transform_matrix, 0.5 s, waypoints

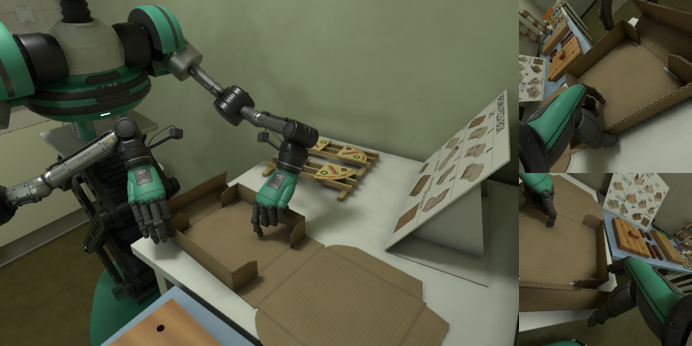R 382 -65 844, 7 6 -100, 90 -43 4, 96, tips 15 -12 123, 20 97 126, 4 106 125, -13 107 121, -28 104 102. L 557 114 819, 0 7 -100, 0 100 7, 44, tips 13 -7 123, 15 -88 124, 6 -44 74, -10 -40 66, -21 -39 59. Base. Camera 968 -350 1317, -60 62 -50, 74 67 -4
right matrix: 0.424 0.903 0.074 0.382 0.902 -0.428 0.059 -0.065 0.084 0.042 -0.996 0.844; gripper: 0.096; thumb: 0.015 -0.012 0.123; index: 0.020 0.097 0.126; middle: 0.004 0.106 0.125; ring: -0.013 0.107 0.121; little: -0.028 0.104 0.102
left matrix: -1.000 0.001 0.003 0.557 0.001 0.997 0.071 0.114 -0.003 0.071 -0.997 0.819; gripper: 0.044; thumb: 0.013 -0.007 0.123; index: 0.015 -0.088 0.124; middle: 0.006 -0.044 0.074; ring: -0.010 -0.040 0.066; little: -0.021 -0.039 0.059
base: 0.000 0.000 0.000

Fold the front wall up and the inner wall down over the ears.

right matrix: 0.412 0.910 0.050 0.406 0.907 -0.414 0.069 -0.065 0.083 0.017 -0.996 0.844; thumb: 0.015 -0.011 0.123; index: 0.021 0.096 0.126; ring: -0.013 0.106 0.121
left matrix: -1.000 -0.002 -0.007 0.556 -0.003 0.993 0.115 0.115 0.007 0.115 -0.993 0.805; gripper: 0.029; thumb: 0.015 -0.016 0.122; index: 0.016 -0.088 0.125; ring: -0.010 -0.040 0.065
